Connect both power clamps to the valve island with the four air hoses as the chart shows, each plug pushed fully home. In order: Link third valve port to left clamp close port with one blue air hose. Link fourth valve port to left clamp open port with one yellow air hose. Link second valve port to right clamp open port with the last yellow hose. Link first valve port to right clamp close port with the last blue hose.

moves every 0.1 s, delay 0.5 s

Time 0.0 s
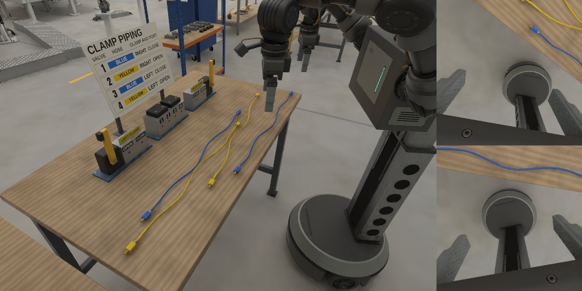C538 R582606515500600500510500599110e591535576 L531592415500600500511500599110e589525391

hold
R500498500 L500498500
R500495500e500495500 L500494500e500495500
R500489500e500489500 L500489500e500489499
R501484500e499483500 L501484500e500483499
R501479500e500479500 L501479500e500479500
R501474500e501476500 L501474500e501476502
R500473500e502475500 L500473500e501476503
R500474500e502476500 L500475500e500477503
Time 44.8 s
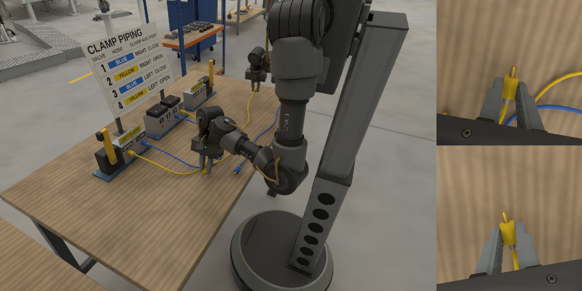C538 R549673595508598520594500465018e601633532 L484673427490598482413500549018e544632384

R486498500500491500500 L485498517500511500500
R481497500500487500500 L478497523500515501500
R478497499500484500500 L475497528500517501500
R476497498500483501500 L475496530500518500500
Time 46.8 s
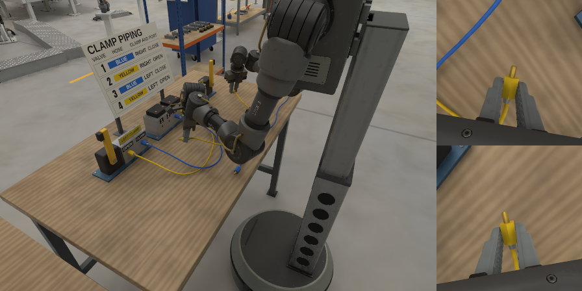C538 R514668580488598518585500552018e582632529 L462669476478598498492500600018e516630417

R471502492499485500500 L492501532501517500500
R468505501499486500500 L482504529500516500500
R469506509500489501500 L476505524500513500500e470481518
R474505511500491501500 L476506518501510500500
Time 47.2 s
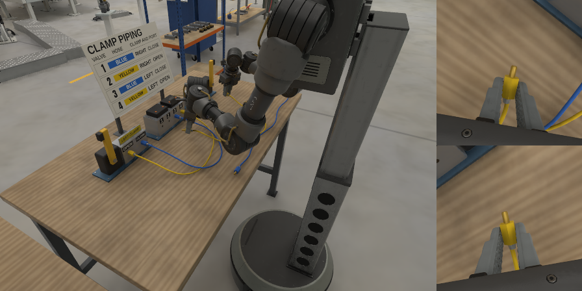C538 R505668570485598516570500571018e577631527 L464668490478598504518501598018e512627425

R483503509 L482504511501506500500
R493501504500498500500 L492501504
hold
L501499499500500500500
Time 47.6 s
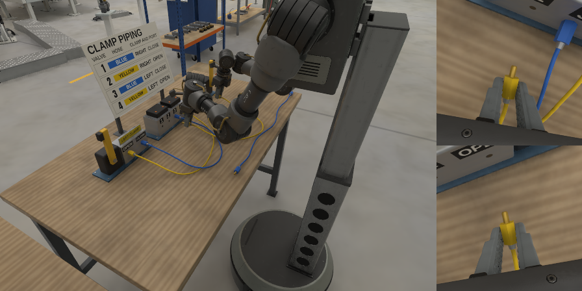C538 R492669567482598511553500585018e568628532 L459669503480598508541501591018e503621433

hold
hold
hold
R498500506 L494501499
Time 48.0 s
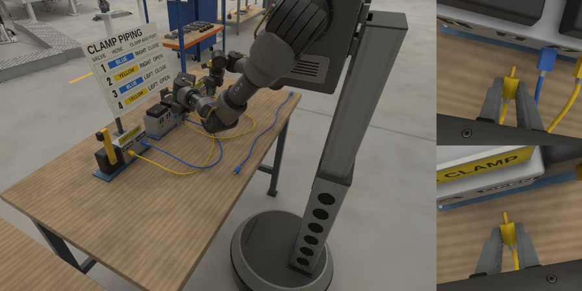C538 R486671571481598510548500588018e565626535 L452671507480597511548500588018e497618435

R497501511 L489501497500500499500
R495501513 L486501498
R493501510 L487501501
R493500507 L490500502499500500500
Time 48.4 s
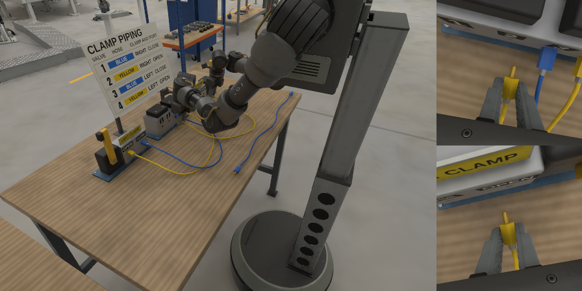C538 R486671571481598510548500588018e565627535 L452671507480597511548500588018e497618435

R494500504 L493500503
R494499503 L495499503
R494499503 L495499503
R495500503 L495499503
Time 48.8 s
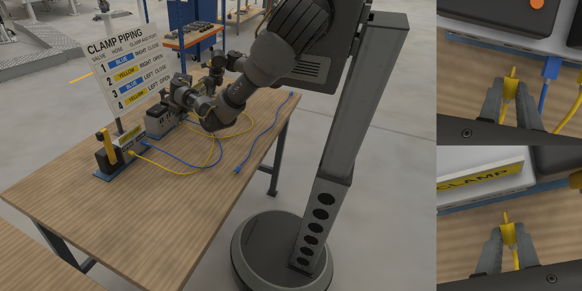C538 R485671575481598510548500588018e563625539 L448671506481598511548500588018e494615436

R495500503 L494499503
hold
hold
hold
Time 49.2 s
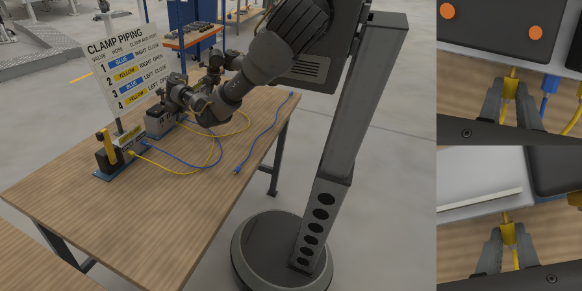C538 R482671576481598510548500588018e561623541 L445671508481598510548500588018e492613438

R494499503 L495500503
R490499506 L491500506
R488500507 L488500507
R488500507 L488500507
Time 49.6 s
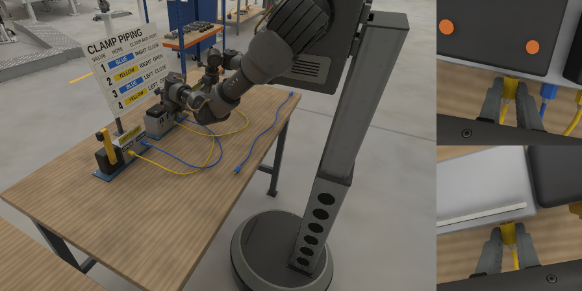C538 R481671577481598510548500588018e560623542 L444671508482598510548500588018e491612439

R488500507 L489500507
R491500505
R496500502 L496500503
R499500501 L500500501
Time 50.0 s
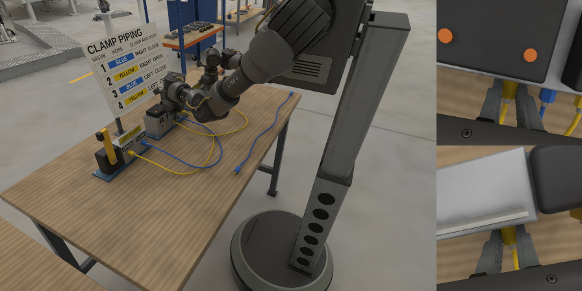C538 R480671578482598510548500588018e558621544 L442671509482598509548501588018e489610440

R502500499 L502500499
R503500498 L504500498
hold
R503499498
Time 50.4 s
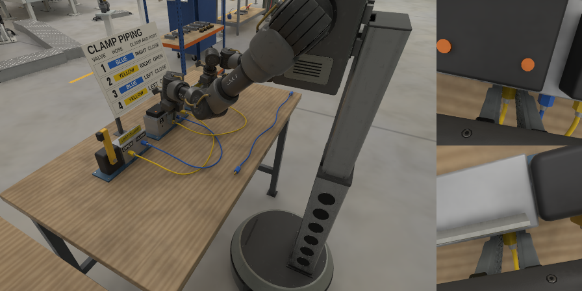C538 R479671578482598510548500588018e557621544 L441671509482598509548501588018e488609441

hold
hold
R503499498500500499515 L504500498500500500515
hold
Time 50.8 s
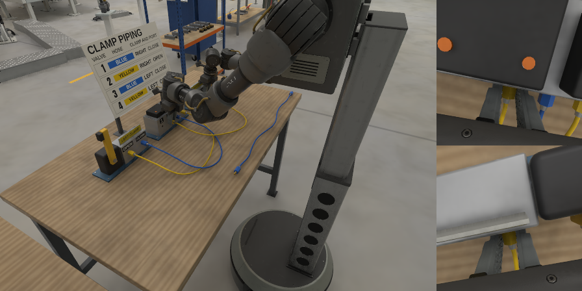C538 R479671578481598510548500588018e559622543 L441671509481598510548500588018e489611439

hold
hold
R501499499 L501498500
R505492497 L504492497500499501500
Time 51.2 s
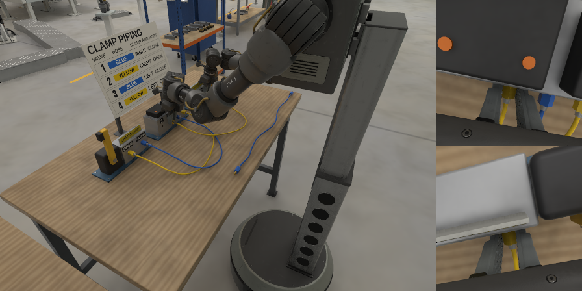C538 R479671578481598510548500588018e559622543 L441671509481598510548500588018e489611439

R512485493500502500500 L511485492501498502500
R526484485500506500500 L522484480502495504500
R539487480500510500500 L531487470503491505500
R549494482500514500500e529516466 L535494464502486505500
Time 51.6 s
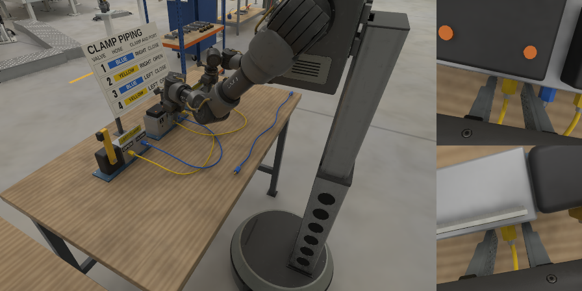C538 R480671578481598510548500588033e559622543 L443671509481598510548500588033e490612439

R552500490500517500500e533514471 L535499463502483504500
R552504500500519500500 L533503466501481502500
R551505507500520499500 L530505468501480501500
R549504510500520499500 L528505470500480500500
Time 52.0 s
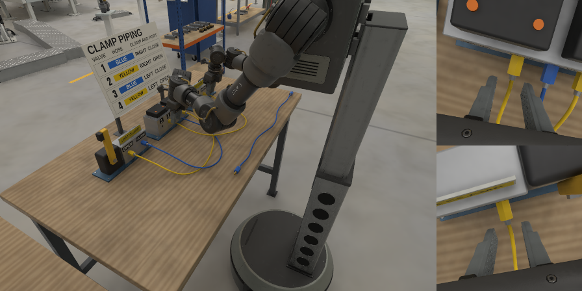C538 R489665573482598512554500584033e565627532 L451665502476596511541500591033e500621431

R549504512500520499500 L526505471500480499500e518508479
R549505514500521500500 L526504472501480499500e518507482
R547505515500520500500 L524504474501480499500e516506481
R547505517500520500500 L524505474501480498500
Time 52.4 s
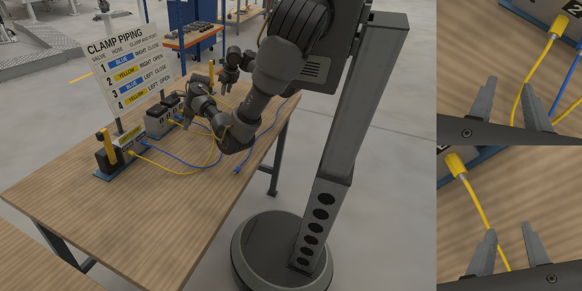C538 R508665571484598516572500570033e575631524 L463665489470595507520499598033e510627420

R547504517500520499500 L524505474501480498500
R548504517500520499500 L524505474501480499500
R549504517500520500500 L525504474501480499500
R550504517500520500500 L525504473501481499500
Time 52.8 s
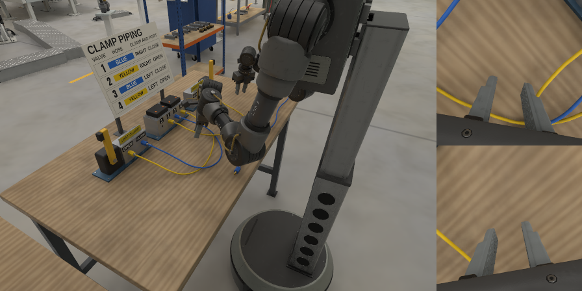C538 R531667577490598519590501543033e591634519 L475667476469595499488497599033e519632408

R551504517500520500500 L526504473502481499500
R551503517500519499500e508499495 L526505472502481499500
R552503518500519499500 L527504472502480499500
R554503519500519499500 L528504471502480499500
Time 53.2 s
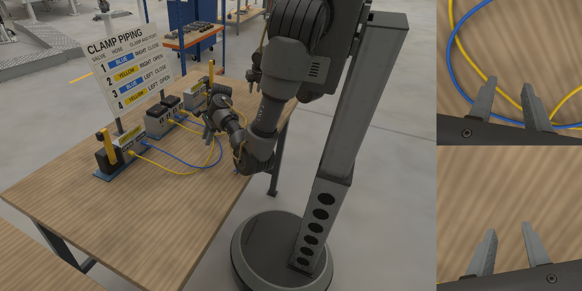C538 R551669585496598521599501515033e599634515 L485669466473596492460496591033e524633399

R554504519500519500500 L529504470502481499500e518497472
R555503518501519500500 L530504469502481499500e519495470
R552503518501518499500 L529503470502482500500e516493469
R545502516500515499500 L524503475502484500500e511492472
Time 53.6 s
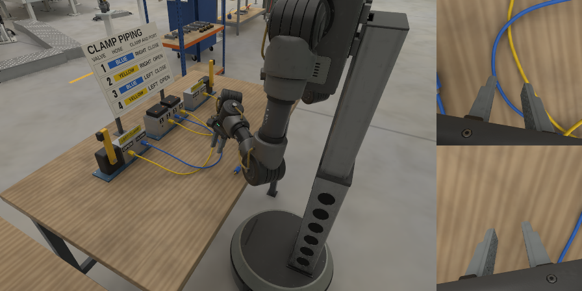C538 R572671592502598520599500487033e602634513 L497671454477597488436494576033e530633388

R533502512500511499500 L518503481502488500500
R518501507500506500500 L510501490
L504501496500498499500
L500500500
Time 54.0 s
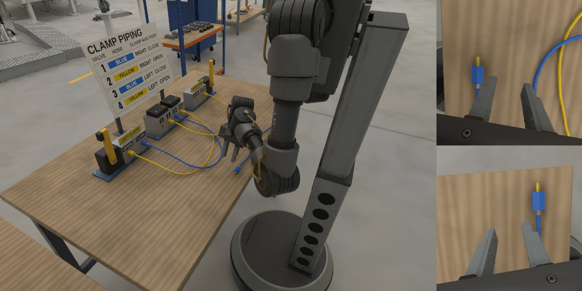C538 R594672600508598519592501461033e603634515 L509672442481597486417492556033e537630376

hold
R500501499 L500501501
R499506496 L501506502499501498500
R497512493500499499500 L502512504498501497500
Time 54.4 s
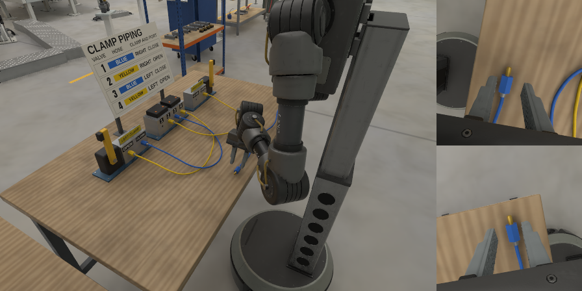C538 R604673603509598518587501451033e603634518 L514673437483597486412491546033e539628370

R497516493 L502516504497501496500
R498516495 L501516503498501496500
R498514498 L501514501499501497500
R499511499 L500511500499500498500
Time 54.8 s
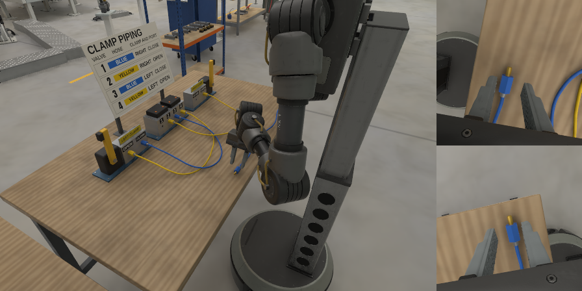C538 R604673603510598518587501452033e603634517 L514673437483598485412492546033e540629370

R500506499 L500506499
R500502500 L500502500
hold
hold
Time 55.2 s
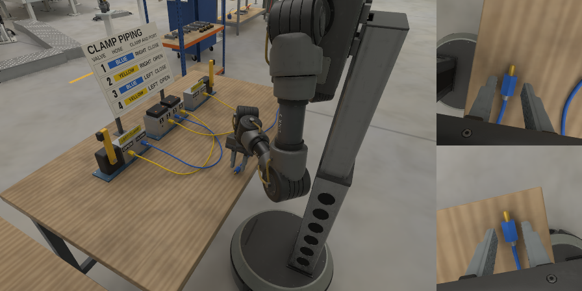C538 R603680600510598518588500452033e608633514 L515680438489598482412498547033e541630374

R500500500500500500467 L500500500500500500467
hold
hold
hold
R500498500 L500498500
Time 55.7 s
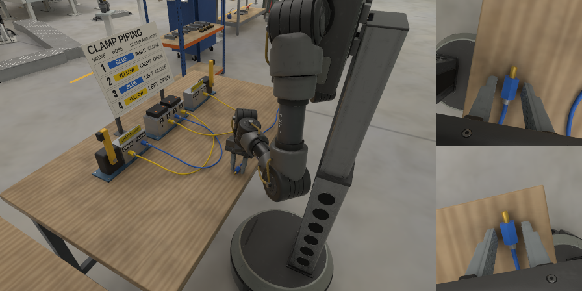C538 R602682600510598518588500452033e609633514 L515682438490598482412500547033e541630374

R499491500 L499490501501500502500
R497483500 L498482503502500504500
R492479499 L495480507503500505500
R489481499 L493482510503501505500
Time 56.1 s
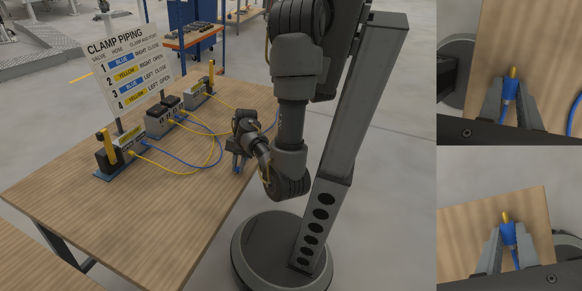C538 R602682600510598518588500452018e609633514 L515682438490598482412500547018e541630374

R491489499 L495489508
hold
hold
hold
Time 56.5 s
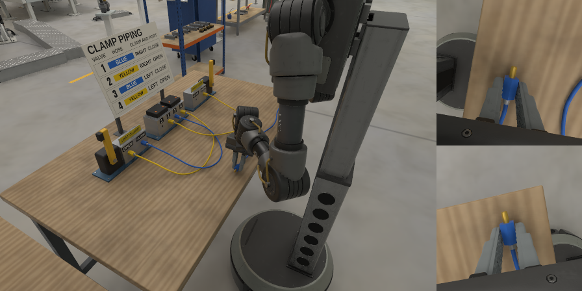C538 R602677600510598519588500452018e607633514 L514677439486598483412496547018e539630374

L500500500
hold
R493499501500498500500 L495500504500502500500
R481499502500494500500 L486499509500505500500
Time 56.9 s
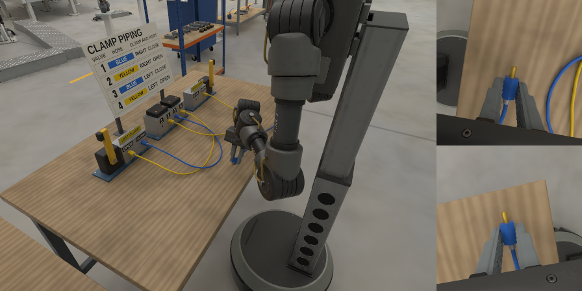C538 R599673600510598518588500452018e606633515 L512673442483597486413492548018e538630375

R467498504500489500500 L475498516500510500500
R454497505500485500500 L465497523499515500500
R445496505500482500500 L459496527499518499500
R442496504500481501500 L457496528499518499500
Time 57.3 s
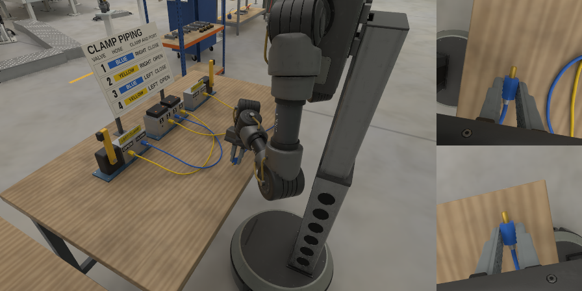C538 R599673600510598518588500452018e606633515 L512673442483597486413492548018e538630376

R442497500500480501500 L459496528499519500500
R442496496500480501500e480500513 L462496527499519500500
R443496491500480500500e480500510 L465496525500519500500
R444496487500480501500 L468496524500519500500
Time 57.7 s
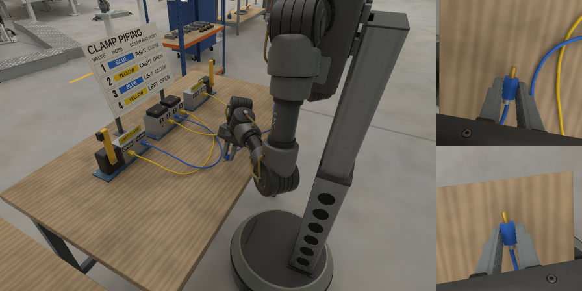C538 R584672601507598520595499468018e605633520 L501672449481597488422492562018e534632385

R446497482500480501500 L471496523499519500500
R448497477500480501500 L474496522499518500500
R449497471500481500500 L477497522499519500500
R452498467500481500500 L480497521499519500500
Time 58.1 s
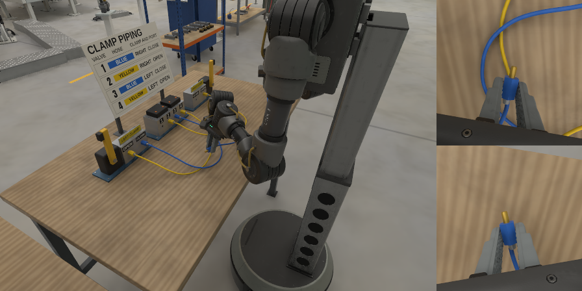C538 R560671601501598522600500496018e598634526 L484671460480598491441495581018e527633398

R455498464500482501500 L483497519499519500500
R458498461499483501500 L486497517499518500500
R459498458499483501500 L489497517499518501500
R460498458500483500500 L491498516499518501500
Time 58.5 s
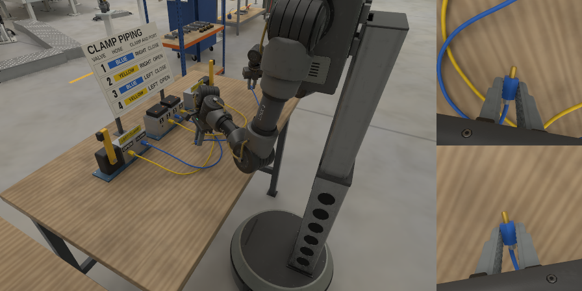C538 R537670593495598521597500525018e592633528 L472670470478598496465496594018e521632408

R461499459500483500500 L491499516500519500500
R461499461500483500500 L490499516500518500500
R460499462499483501500 L488499517499518500500
R459500465499483501500 L487500517499517500500
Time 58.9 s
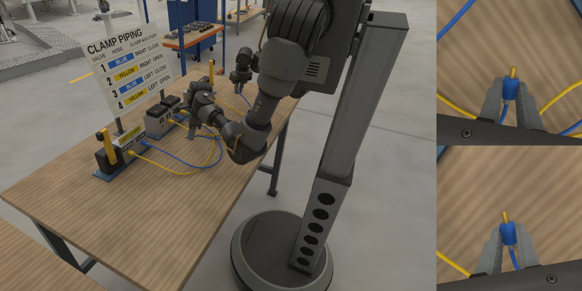C538 R519669577490598519588500548018e586633527 L465669478478598500491498600018e517630415

R457502474499483500500 L481501518500517500500
R456504487500484500500 L475504520500516501500
R460505500500486500500 L472505520500513500500
R468506509500489501500 L474506516500510500500e471485512
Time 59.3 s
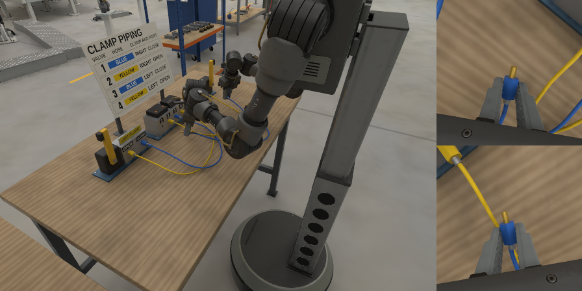C538 R503668560485597517573499568018e579632527 L461668484478597505518499598018e514629421

R479504510500493501500 L481504511500506500500
R491502505
hold
hold
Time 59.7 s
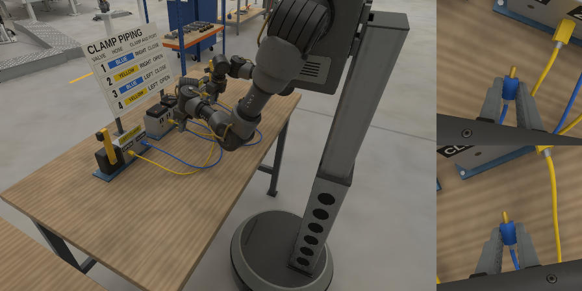C538 R485669551482598513555499583018e566628530 L453669492479597509541500591018e505624427

R501499500
hold
hold
R500500501 L500501500
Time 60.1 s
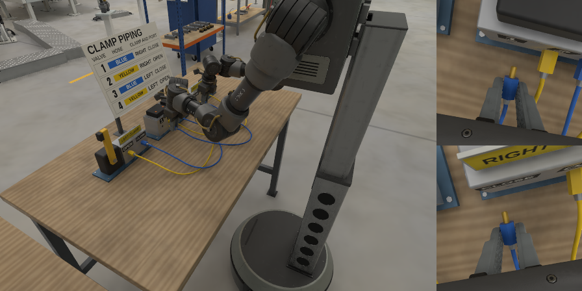C538 R477671554480597511548500588018e562626534 L446671496480597510547500588018e499621429

R500500501
L500500500
hold
hold
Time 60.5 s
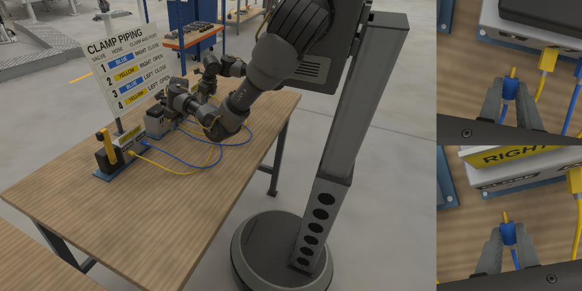C538 R478671554480597511548500588018e562626534 L446671496480597511547500588018e499621429

R498501505 L494500499500501500500
R497501510499500499500 L489500498
R495501512e490493509 L486501498500500499500
R493500510 L488501500
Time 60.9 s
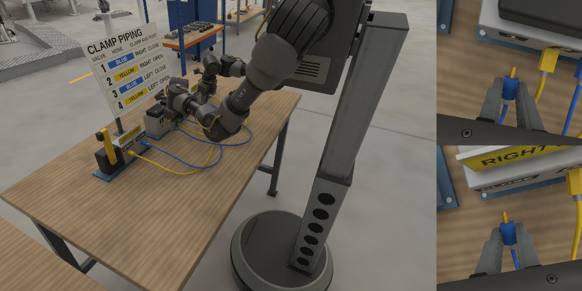C538 R477671554480597511548500588018e562626534 L446671496480597510547500588018e499621429

R493500508 L490500502
R494500505 L493499504
R495499503 L495499503
R495499503 L496499503
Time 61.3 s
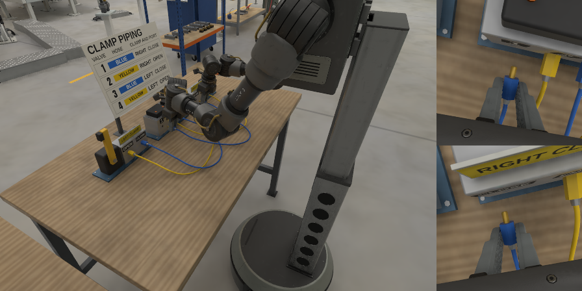C538 R477672557481598510548500588018e560624536 L443671495480597511548500588018e496619429

R495499503 L495500503
R494499503 L494500503
L496500502
hold
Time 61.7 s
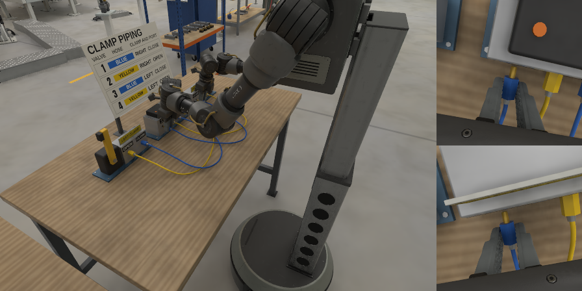C538 R474672559481598510548500588018e557623538 L439671496481598510547500588018e494618430

hold
R495501504 L494499503
R491501506 L490500505
R488501507 L488500506
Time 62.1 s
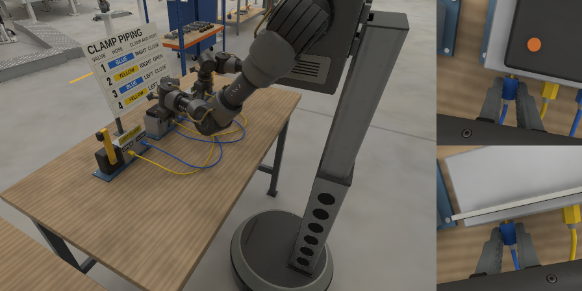C538 R472671560481598510548500588018e555621540 L438671497481598510548500588018e492616432

R488501507 L488500506
R489501507 L488500506
L490500505
R496501503 L496500502
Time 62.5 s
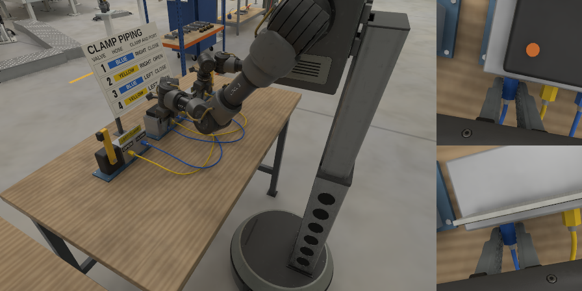C538 R471671561481598510548500588018e554620541 L436671498482598510548500588018e490614433

R499501501 L499500500
R502501500 L502500499
R503501499 L503500498
R503501499 L503500498
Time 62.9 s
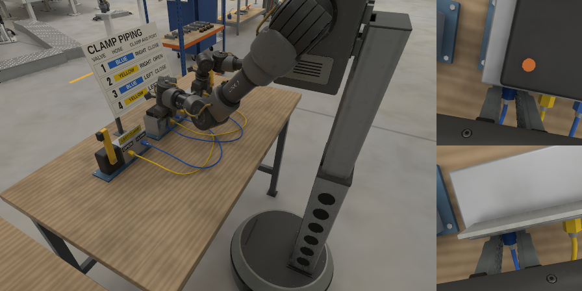C538 R470671561482598510548500588018e552619542 L435671498482598510548500588018e489613434

hold
hold
R503501499500500500515 L503500498499500500515
hold
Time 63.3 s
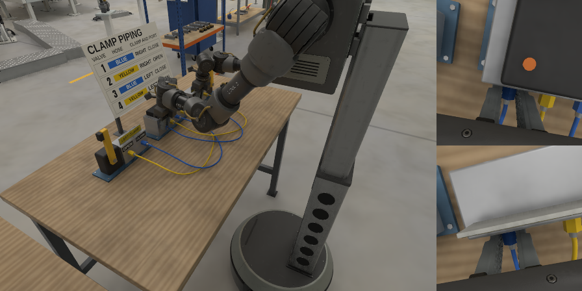C538 R470672561481598510548500588018e554620541 L435671498481598511548500588018e490615432

hold
R503501498500500499500
hold
hold
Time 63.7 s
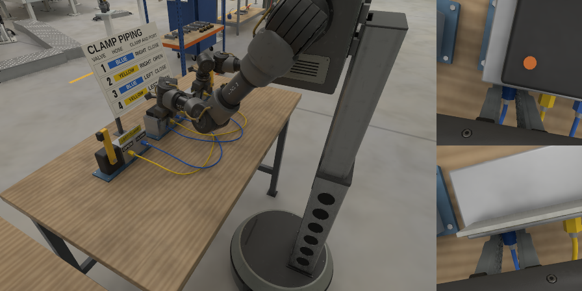C538 R470672561480597510548500588018e554620541 L435672498481597511548500588018e490615432

hold
R500499500
R502495500 L502495499500500500500
R506486498501500501500 L506486496501500501500
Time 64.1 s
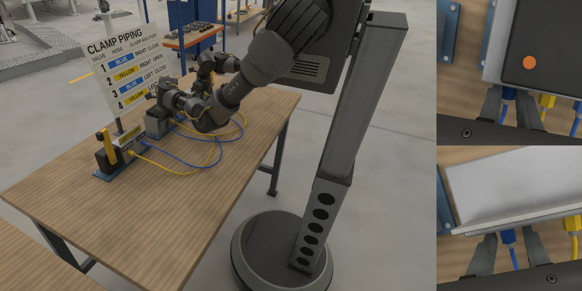C538 R470672561481598510548500588033e555621541 L436672498480598510548500588025e490615432

R515477496503500503500 L511476489501500504500
R524469495506500506500 L515470480502500508500
R531465496509499509500 L517466473503500513500
R534464497512499511500 L518465468503500516500
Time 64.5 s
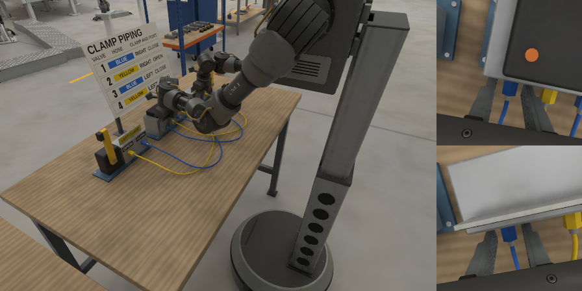C538 R471672561481598510548500588033e555621541 L436671498481598510548500588033e491615432

R533468499512500511500 L516468469503501516500
R526475500510500509500 L513474475502501513500
R516484501506499506500 L508484484501501509500
R507493500 L503493493
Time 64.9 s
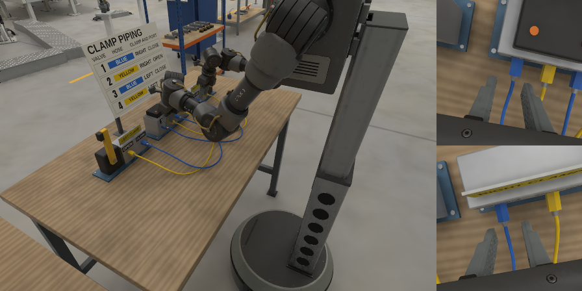C538 R479659560473595517547497588033e564626533 L442659491470595513548502588033e501623426

R501499500
hold
hold
hold
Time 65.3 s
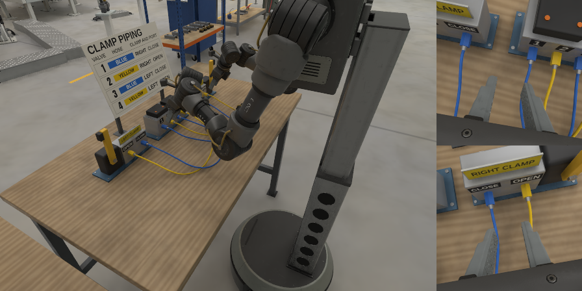C538 R490649559461587530548492588033e577630534 L448649481454587517548508588033e507627414

hold
R501499499 L501499500
hold
R501500499
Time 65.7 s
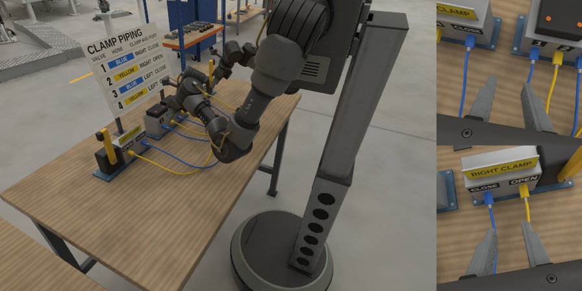C538 R490648559460587530547491588033e580631534 L448648480453586517548509587033e507628411

hold
hold
hold
hold
